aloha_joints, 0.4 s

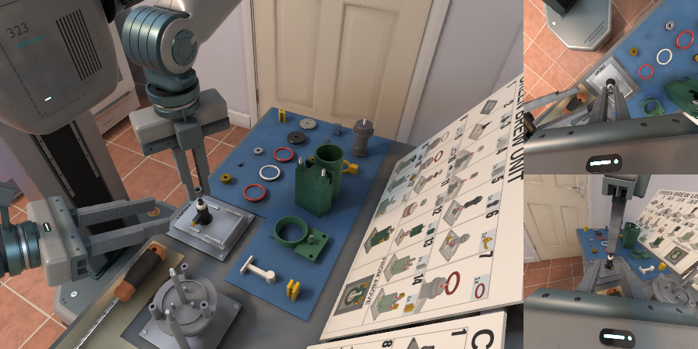R joints 80 79 -104 141 -109 7 -2, 452 -154 86, 39 85 -35, 91 -42 0, 46. L joints 111 6 -104 105 -73 74 61, 486 -79 94, 0 0 -100, 55 83 0, 14. Torso joints 621. Camera 808 -386 538, -38 61 -70, 87 49 -4
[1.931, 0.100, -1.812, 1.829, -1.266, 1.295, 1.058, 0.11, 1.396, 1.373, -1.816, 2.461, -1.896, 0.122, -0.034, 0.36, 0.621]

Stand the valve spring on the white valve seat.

[1.916, 0.096, -1.824, 1.830, -1.283, 1.284, 1.064, 0.03, 1.395, 1.374, -1.816, 2.461, -1.897, 0.121, -0.034, 0.36, 0.621]
